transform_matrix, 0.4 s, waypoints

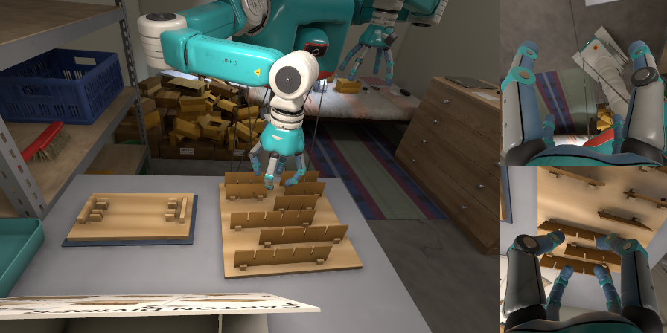R 420 -488 155, 0 0 -100, 91 42 0, 55, tips 0 -39 123, 29 0 124, 0 29 124, -29 0 124. L 348 -66 299, 0 0 -100, 0 -100 0, 126, tips 0 73 123, 73 0 123, 0 -73 123, -73 0 123. Base. Camera 684 -836 486, -57 58 -58, 66 74 9
right matrix: -0.424 0.906 -0.001 0.420 0.906 0.424 0.000 -0.488 0.000 0.000 -1.000 0.155; gripper: 0.055; thumb: 0.000 -0.039 0.123; index: 0.029 0.000 0.124; middle: 0.000 0.029 0.124; ring: -0.029 0.000 0.124
left matrix: 1.000 0.000 -0.002 0.348 0.000 -1.000 0.000 -0.066 -0.002 0.000 -1.000 0.299; gripper: 0.126; thumb: 0.000 0.073 0.123; index: 0.073 0.000 0.123; middle: 0.000 -0.073 0.123; ring: -0.073 0.000 0.123
base: 0.000 0.000 0.000

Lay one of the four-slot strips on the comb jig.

right matrix: -0.199 0.980 -0.006 0.441 0.980 0.199 -0.006 -0.491 -0.005 -0.007 -1.000 0.123; gripper: 0.026; thumb: 0.000 -0.018 0.123; index: 0.020 0.000 0.124; middle: 0.000 0.020 0.124; ring: -0.020 0.000 0.124
left matrix: 1.000 -0.001 -0.001 0.347 -0.001 -1.000 0.000 -0.066 -0.001 0.000 -1.000 0.299
base: -0.001 0.000 0.000
